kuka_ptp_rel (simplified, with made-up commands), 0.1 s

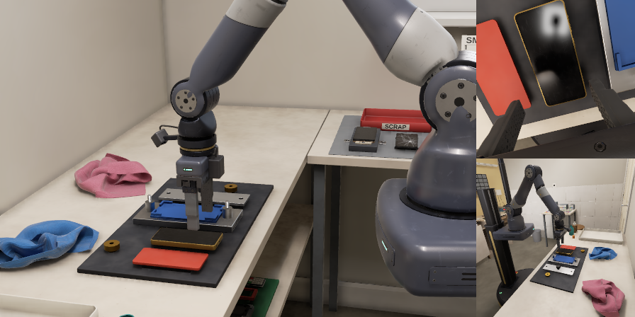R joints 17 50 93 0 37 -7, 480 -129 80, 0 0 -100, -18 -98 0, 75. Torso joints 539. Base. Camera 323 979 557, 7 -95 -32, -100 -7 -2

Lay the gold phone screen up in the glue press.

PTP_REL {A1 0.04, A2 0.73, A3 -0.74, A4 0.00, A5 0.02, A6 -0.04}
